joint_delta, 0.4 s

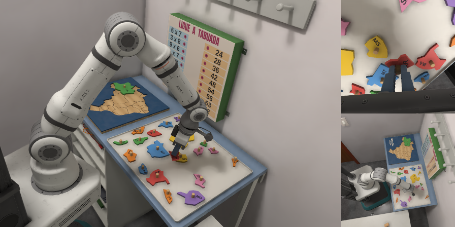R joints 38 29 114 10 49 28, 423 -247 845, -7 22 -97, -96 -28 1, 10. Torso joints 430. Camera -298 -617 1580, 71 41 -57, 56 -82 10

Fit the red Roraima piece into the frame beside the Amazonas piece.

R367500488556485665490
